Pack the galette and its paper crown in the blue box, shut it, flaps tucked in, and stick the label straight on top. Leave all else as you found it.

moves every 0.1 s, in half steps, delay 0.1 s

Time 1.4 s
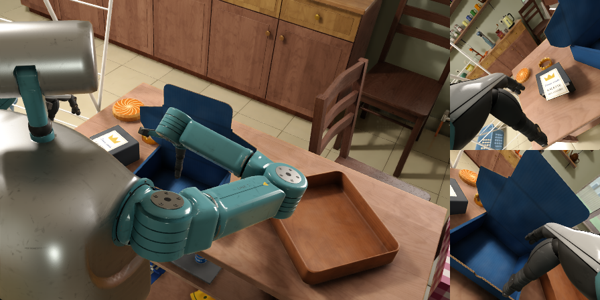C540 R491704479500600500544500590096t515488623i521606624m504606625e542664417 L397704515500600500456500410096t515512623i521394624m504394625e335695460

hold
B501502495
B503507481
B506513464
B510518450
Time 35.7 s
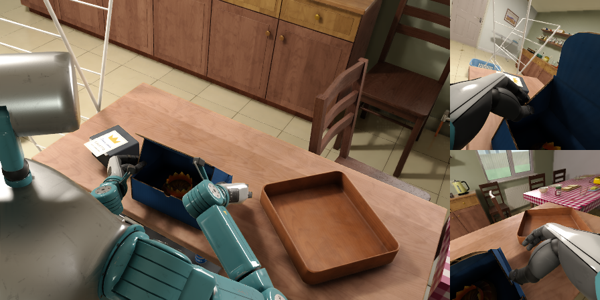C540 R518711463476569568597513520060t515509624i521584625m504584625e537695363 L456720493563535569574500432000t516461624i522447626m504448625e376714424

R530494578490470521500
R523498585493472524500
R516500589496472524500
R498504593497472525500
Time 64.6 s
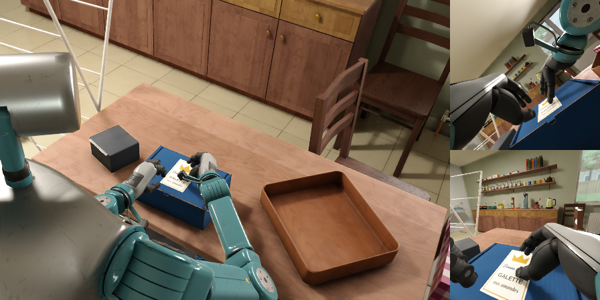C540 R490722491441565549544475586035t505519624i521568626m504568625e527698377 L469715473533570564472572436015t515468624i521438626m504438625e375702444

R483520480t509507500 L439482519e439478516
R490524493t509506500 L459488513
R496524499t506504500 L482494507
R500522500
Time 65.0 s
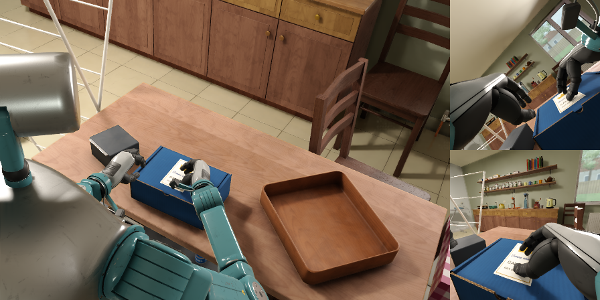C540 R486724486442565549544475586028t515525624i521568626m504568625e525702372 L456711476533570564472572436015t515468624i521438626m504438625e362699447

R500518500
Rt498500501
hold
Rt496499501
R500506500t496491500i500506500m499506501 L497500503t500506500i500494500m500495500
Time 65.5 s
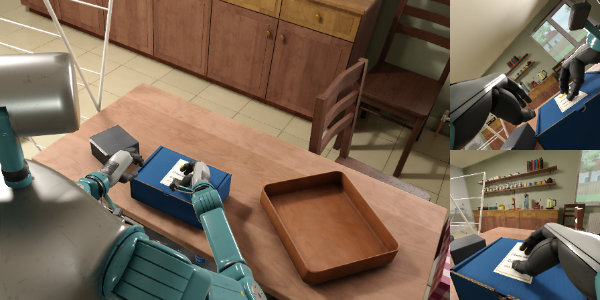C540 R486725486441564550544474586026t519528625i521568626m505569625e524702372 L456710476533570564472572436015t515468624i521438626m504438625e361698447

R501484499t495483500i500511500m499513501 L492496506t500511500i500489500m500489500
R510464487t495474499i500516500m499519501 L483492511t500516500i500484500m500484500
R525452469t497476499i500516500m500518500e542478474 L476488513t500518500i500482500m500482500
R539456452t500489499m500510499 L469486514
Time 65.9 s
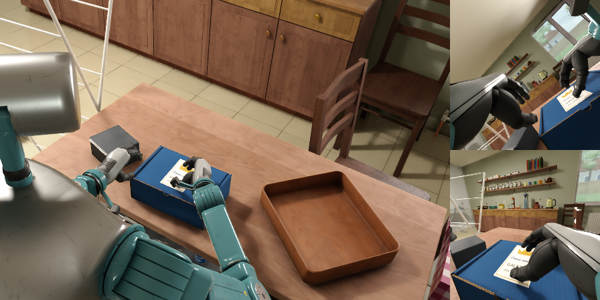C540 R487720484442565549544475586058t514509625i521581626m504583626e526702371 L453709478533570564472572436040t515480625i521425626m504425625e359698447

R548462443t501498500m501503499 L463482517
R550468440 L461480520
R550470440t501502500 L461482520e458470509
R550470440 L463482520e460470509
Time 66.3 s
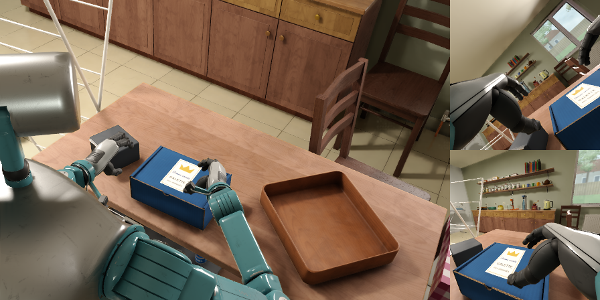C540 R498712472442565549544475586071t515503624i521589626m504589625e537696360 L446705482533570564472572436060t515490625i521416626m504416625e351693449

R550468440t500501500 L469484517e466474506
R545472443 L475488514
R538476453 L482492510
R525486469 L489496506
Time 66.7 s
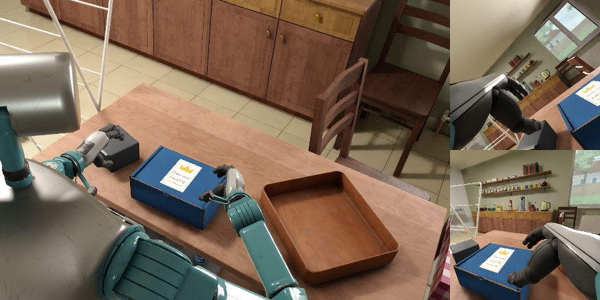C540 R508706460442565549544475586070t515504624i521589626m504589625e547686347 L439702485533570564472572436060t515491625i521416626m504415625e344688450

L494498503
hold
R500500500
hold
hold
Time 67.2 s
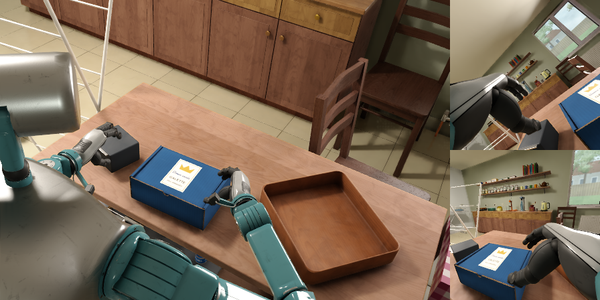C540 R510704457441565549544475586070t515504624i521589626m504589625e549682343 L438702486533570564472572436060t515491625i521416626m504415625e342686450

hold
L499500499
hold
hold
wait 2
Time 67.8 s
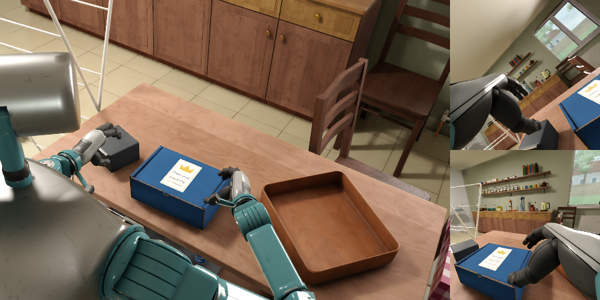C540 R510704457442565549544475586070t515504624i521589626m504589625e549682343 L438702485533570564472572436060t515491625i521416626m504415625e342686450

hold
hold
hold
hold
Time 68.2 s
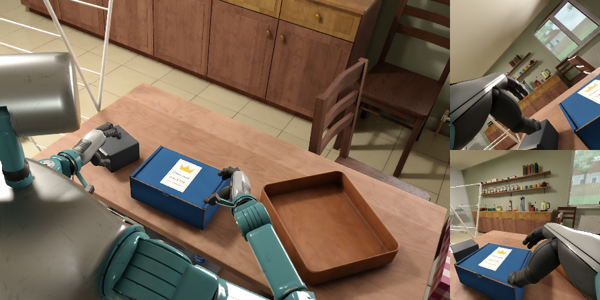C540 R510704457442565549544475586070t515504624i521589626m504589625e549682343 L438702485533570564472572436060t515491625i521416626m504415625e342686450

hold
hold
hold
hold
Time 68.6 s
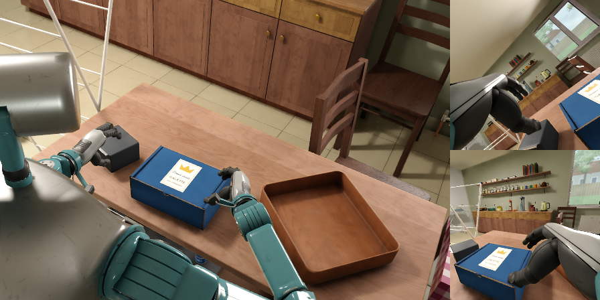C540 R510704457442565549544475586070t515504624i521589626m504589625e549682343 L438702485533570564472572436060t515491625i521416626m504415625e342686450

done
